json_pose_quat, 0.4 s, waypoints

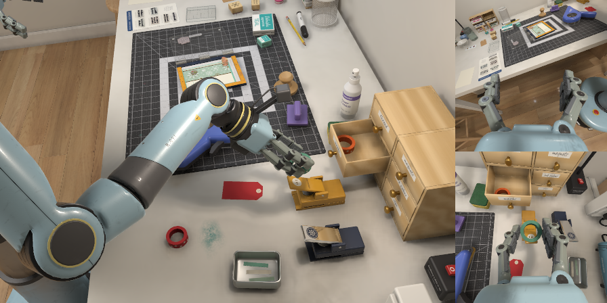R 433 -549 135, 42 -59 -69, -71 -69 16, 43. L 440 333 172, 50 -75 -43, -87 -44 -23, 104. Camera -40 -808 767, 48 46 -75, 62 -78 -8
{"right": {"position": [0.433, -0.549, 0.135], "rotation": [0.218, 0.858, -0.328, 0.331], "gripper": 0.043}, "left": {"position": [0.440, 0.333, 0.172], "rotation": [0.189, 0.687, -0.493, 0.499], "gripper": 0.104}}

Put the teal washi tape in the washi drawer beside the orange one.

{"right": {"position": [0.554, -0.607, 0.145], "rotation": [0.191, 0.876, -0.334, 0.292], "gripper": 0.037}, "left": {"position": [0.440, 0.334, 0.172]}}
